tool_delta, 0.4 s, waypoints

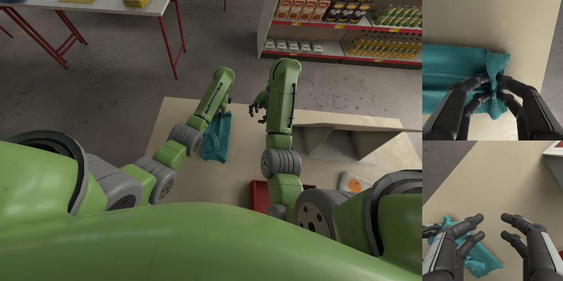R 235 581 406, -4 100 0, 69 3 -72, 30, tips 19 -23 147, 18 23 147, -18 23 146, -18 -23 147. L 51 671 484, 0 100 1, 16 -1 99, 4, tips 18 10 147, 18 -10 147, -18 -9 147, -18 12 147. Base. Camera 690, 0 91 42, 100 0 0

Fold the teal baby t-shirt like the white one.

R501500500500500500501t500499500i500501501m500500500r500500500 L500498495497501500496t500480490i500526486m500526485r500475487 B500500500
